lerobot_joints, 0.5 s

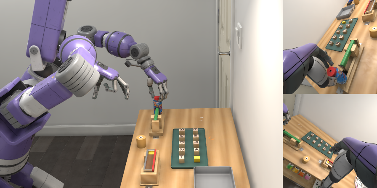R joints 154 27 -78 136 -88 100 -72, 355 -16 255, 0 0 -100, 100 0 0, 96, tips 15 -12 123, 24 105 124, 6 106 125, -10 40 66. L joints -12 106 39 111 104 -44 -10, 504 289 109, 0 0 -100, -79 62 0, 34, tips 15 -22 124, 24 -71 125, 7 -71 125, -10 -40 66. Torso joints 327. Base. Camera 614 -1276 796, -11 91 -39, 99 8 -8
{"right_j1.pos": 154.0, "right_j2.pos": 27.1, "right_j3.pos": -78.4, "right_j4.pos": 135.6, "right_j5.pos": -87.5, "right_j6.pos": 100.1, "right_j7.pos": -71.8, "right_grip.pos": 100, "right_thumb_x.pos": 15.0, "right_thumb_y.pos": -12.3, "right_thumb_z.pos": 123.0, "right_index_x.pos": 23.9, "right_index_y.pos": 105.4, "right_index_z.pos": 124.4, "right_middle_x.pos": 6.0, "right_middle_y.pos": 106.3, "right_middle_z.pos": 125.3, "right_ring_x.pos": -9.8, "right_ring_y.pos": 40.1, "right_ring_z.pos": 66.0, "left_j1.pos": -11.5, "left_j2.pos": 106.2, "left_j3.pos": 39.5, "left_j4.pos": 111.1, "left_j5.pos": 104.3, "left_j6.pos": -43.7, "left_j7.pos": -9.7, "left_grip.pos": 36, "left_thumb_x.pos": 14.7, "left_thumb_y.pos": -22.1, "left_thumb_z.pos": 124.2, "left_index_x.pos": 23.6, "left_index_y.pos": -71.2, "left_index_z.pos": 125.4, "left_middle_x.pos": 6.7, "left_middle_y.pos": -71.3, "left_middle_z.pos": 125.5, "left_ring_x.pos": -9.9, "left_ring_y.pos": -39.8, "left_ring_z.pos": 66.3, "t1.pos": 326.8, "forward.pos": 0.0, "left.pos": 0.0, "turn_left.pos": 0.0}

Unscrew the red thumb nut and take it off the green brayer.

{"right_j1.pos": 154.0, "right_j2.pos": 27.1, "right_j3.pos": -78.4, "right_j4.pos": 135.6, "right_j5.pos": -87.5, "right_j6.pos": 100.1, "right_j7.pos": -71.8, "right_grip.pos": 100, "right_thumb_x.pos": 14.9, "right_thumb_y.pos": -12.0, "right_thumb_z.pos": 123.1, "right_index_x.pos": 23.6, "right_index_y.pos": 105.5, "right_index_z.pos": 124.3, "right_middle_x.pos": 5.4, "right_middle_y.pos": 106.3, "right_middle_z.pos": 125.3, "right_ring_x.pos": -9.8, "right_ring_y.pos": 40.1, "right_ring_z.pos": 65.9, "left_j1.pos": -32.9, "left_j2.pos": 118.9, "left_j3.pos": 57.6, "left_j4.pos": 83.8, "left_j5.pos": 139.7, "left_j6.pos": -73.7, "left_j7.pos": -84.5, "left_grip.pos": 36, "left_thumb_x.pos": 14.6, "left_thumb_y.pos": -21.9, "left_thumb_z.pos": 124.2, "left_index_x.pos": 23.6, "left_index_y.pos": -71.3, "left_index_z.pos": 125.4, "left_middle_x.pos": 6.7, "left_middle_y.pos": -71.3, "left_middle_z.pos": 125.4, "left_ring_x.pos": -9.9, "left_ring_y.pos": -39.7, "left_ring_z.pos": 66.3, "t1.pos": 326.8, "forward.pos": -0.2, "left.pos": -0.1, "turn_left.pos": 0.0}
